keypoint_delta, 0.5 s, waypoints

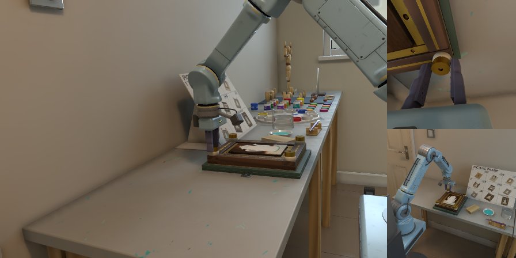R 31 237 878, 0 100 0, -47 0 -89, 32. Base. Camera 304, -1 20 98, 100 7 0

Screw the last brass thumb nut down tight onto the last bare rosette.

R518500503442499493553499502 B500500500
